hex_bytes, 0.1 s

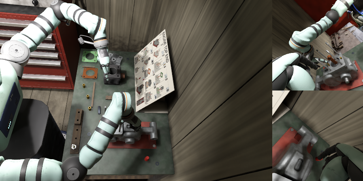R 79 846 315, -25 97 -6, 93 22 -28, 49, tips 12 -3 104, 13 82 105, 5 36 62. L -49 715 517, 8 98 -19, -39 21 90, 49, tips 13 3 105, 12 -81 106, 5 -37 62. Base. Camera 1797, 11 85 52, 99 -13 0

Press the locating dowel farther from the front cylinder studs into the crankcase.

8137FE7E680080080062480080080080080080080080080080080080080080080064E800800800800800800800800800800800800
